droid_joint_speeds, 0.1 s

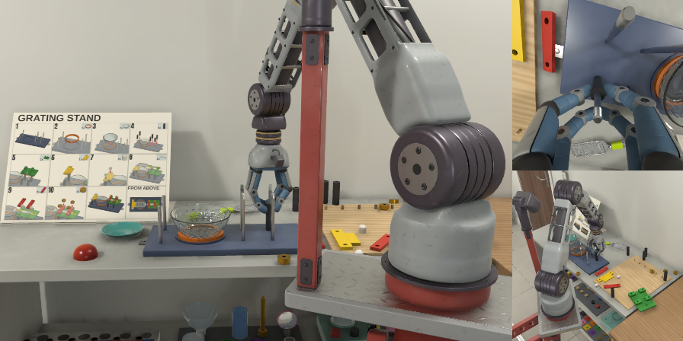R joints -53 32 113 0 36 -78, 577 409 913, 0 0 -100, -65 76 0, 12, tips 19 -13 146, 18 15 146, -18 5 143, -18 -5 143. Torso joints 428. Base. Camera -582 -46 1281, 90 38 -22, 39 -92 0

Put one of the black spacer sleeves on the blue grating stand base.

[0.00, 0.00, 0.00, 0.00, 0.00, 0.00, 0.89, 0.000, -0.011, 0.000, 0.000, 0.011, 0.000, 0.000, 0.011, 0.000, 0.000, -0.011, 0.000, 0.000, 0.000, 0.000, 0.00]
